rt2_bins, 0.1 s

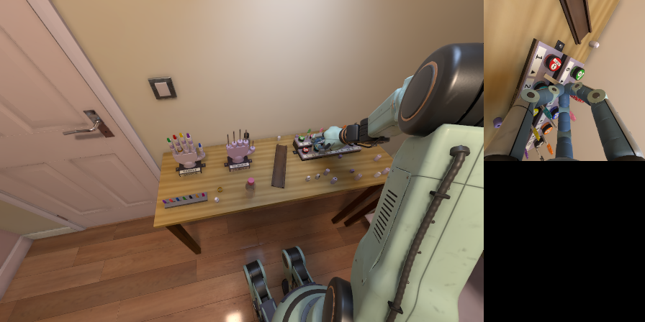R 498 -291 780, 65 10 -76, 76 -13 64, 0, tips 0 -8 146, 7 3 147, -7 4 146. Base. Camera 83 187 1301, 61 -19 -77, -30 -95 0

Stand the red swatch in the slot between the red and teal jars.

0 130 126 125 130 126 125 255 128 128 128 128 128 128 128 128 128 128 128 128
